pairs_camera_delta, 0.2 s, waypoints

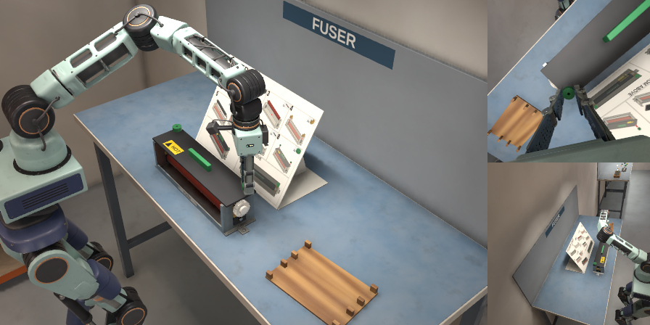R 9 52 1380, 2 79 62, -17 -61 78, 26. Base. Camera 1013, -2 -79 -61

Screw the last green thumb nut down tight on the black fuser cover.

position x=+0 y=+7 z=-6 rotation rx=-0.7 ry=+21.2 rz=+16.2 grip=-6 | base forward=+0 left=+0 turn_left=+0.0
